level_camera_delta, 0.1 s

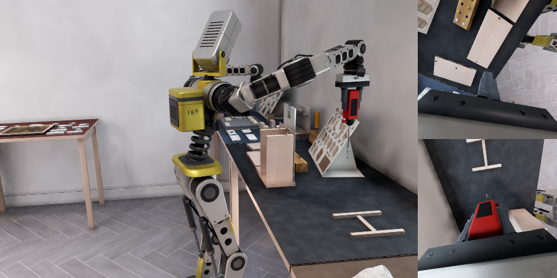R 520 248 1364, 0 100 1, -98 0 -18, 42. L 242 355 1957, 1 100 2, -94 1 -35, 0. Base. Camera 1432, -1 25 97, 100 3 0

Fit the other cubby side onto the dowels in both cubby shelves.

R500499500500500500490 L517530528506502502501 B500500500
